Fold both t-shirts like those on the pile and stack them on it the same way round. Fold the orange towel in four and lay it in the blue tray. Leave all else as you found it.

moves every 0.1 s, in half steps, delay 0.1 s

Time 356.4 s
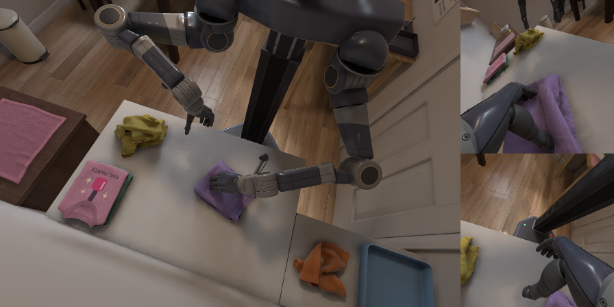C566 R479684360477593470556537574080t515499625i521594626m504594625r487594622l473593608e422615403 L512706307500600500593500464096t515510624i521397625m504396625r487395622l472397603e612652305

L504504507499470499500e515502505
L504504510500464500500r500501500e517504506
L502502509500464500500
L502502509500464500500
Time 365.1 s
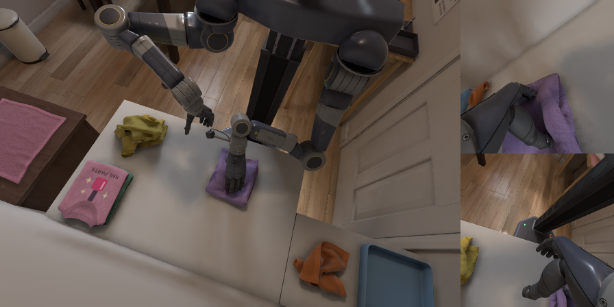C566 R479684360477593470556537574080t515499625i521594626m504594625r487594622l473593608e422616402 L514706317500600500508500600093t516506624i521399626m504397625r487397621l472398604e589679330

R512500486t500502500i500499500m500499500 L511436498500516500500t500500501i500498499r500502500
R513500485501498499500t500505500i500497500m500498500r500498500l499501500 L516450496500526500500t499502501i500497499m500501500l500501501e517486477
R513498485503498497500t500499500i500501500m500499500 L522466494500530500500t499503500r500499500
R512498486503498497500t500504500i500497500m500498500r500498500 L526472493500532500500t500501500i500495499l501500500
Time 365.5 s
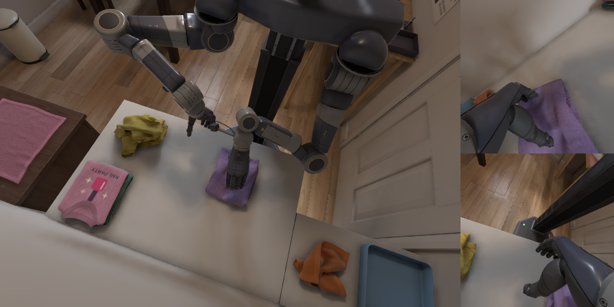C566 R481684357479593471555536575072t515505625i521591626m504592625r487593622l473592608e423617397 L516694317500600500523500597091t515507625i521403627m504399625r487399621l472399604e592677326

R512500486501498499500t500498500i500499500m500499500 L530474491500532500500t500499500i500494498l500499500
R512500486501498499500i500501500l500499500 L533476489500530500500t500494501i500498499m500502500r500501500
R512498486501498499500t500500499i500501500r500499500 L536480489500530500500t500499500i500499500m500501500
R512498486503496500500t500506500i500497500m500498500r500498500l500499500 L537484488500532500500t500496501i500503501m500503500l500501500e564494504
